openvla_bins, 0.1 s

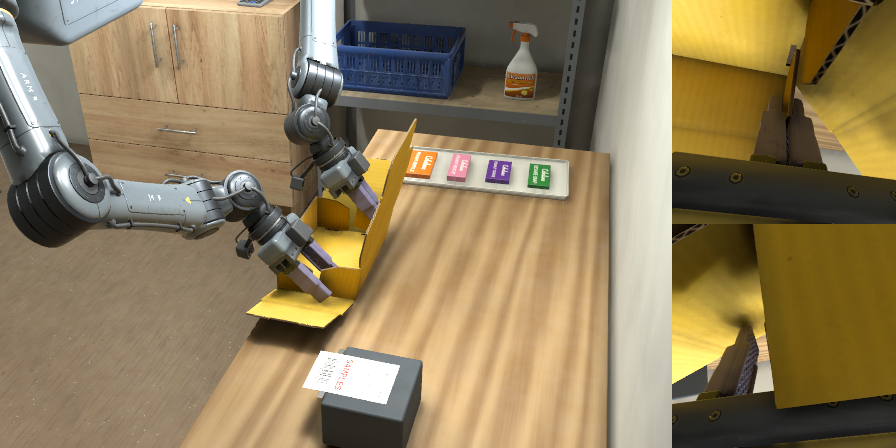R -15 98 1281, 70 69 18, 29 -51 81, 52. L 74 -23 1435, 61 75 24, 30 -50 81, 6. Base. Camera 784, -2 -85 -52

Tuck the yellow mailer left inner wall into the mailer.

128 128 128 128 128 128 44 127 128 129 126 132 123 0 128 128 128
